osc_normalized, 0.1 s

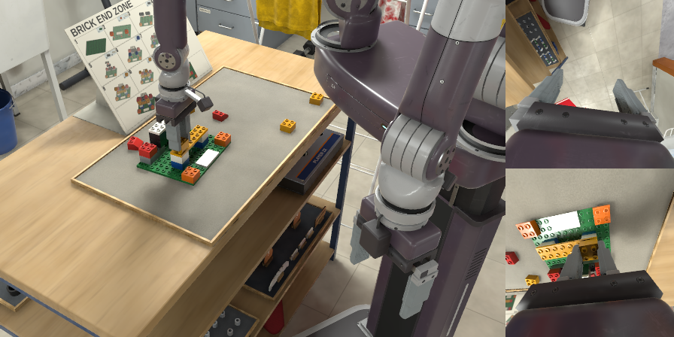R 349 -387 89, 0 1 -100, 82 58 0, 30. L 317 265 259, 0 0 -100, 0 100 0, 94. Base. Camera 713 592 832, -39 -68 -62, -87 49 1

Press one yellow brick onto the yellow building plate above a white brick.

[0.000, 0.001, -0.004, 0.000, 0.000, 0.000, 0.56, 0.000, 0.000, 0.000, 0.000, 0.000, 0.000, -1.00, 0.000, 0.000, 0.000]
